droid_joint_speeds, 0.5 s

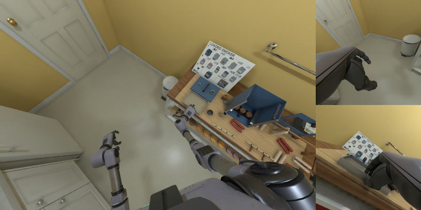R joints 2 3 39 -104 -59 141, 420 -405 31, 33 -56 -76, 38 -65 65, 10, tips 16 36 123, 22 60 125, 5 61 124, -11 40 65, -27 38 59. L joints -22 1 114 11 -54 10, 363 237 126, 2 -27 -96, -99 -13 1, 36, tips 15 -11 124, 24 -81 126, 5 -43 74, -11 -40 66, -27 -38 59. Torso joints 708. Base. Camera 213 -19 935, 34 -12 -93, -33 -94 0

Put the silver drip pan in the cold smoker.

[0.00, 0.00, 0.00, 0.00, 0.00, 0.00, 0.82, -0.001, -0.004, 0.003, 0.000, 0.001, 0.001, 0.000, 0.000, 0.001, 0.000, 0.000, 0.003, 0.000, 0.000, 0.001, 0.00, 0.00, 0.00, 0.00, 0.00, 0.00, 0.62, 0.000, 0.000, 0.000, 0.000, 0.000, 0.000, 0.000, 0.000, 0.000, 0.000, 0.000, 0.000, 0.000, 0.000, 0.000, 0.000, 0.000, 0.000, 0.000]
